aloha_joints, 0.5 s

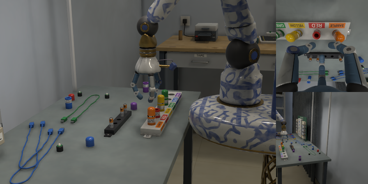R joints -45 12 -38 132 11 38 -61, 379 51 110, 1 -1 -100, 50 87 -1, 40, tips 0 -28 147, 25 14 147, -24 14 146. Torso joints 508. Base. Camera 61 1266 489, 27 -92 -28, -96 -28 -2
[-0.782, 0.216, -0.661, 2.302, 0.189, 0.671, -1.065, 0.28, 0.000, -0.028, 0.147, 0.025, 0.014, 0.147, -0.024, 0.014, 0.146, 0.508, 0.000, 0.000, 0.000]

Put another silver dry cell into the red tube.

[-0.794, 0.468, -0.593, 1.944, 0.328, 0.826, -1.023, 0.29, 0.000, -0.028, 0.147, 0.024, 0.014, 0.147, -0.025, 0.015, 0.147, 0.508, 0.000, 0.000, 0.000]
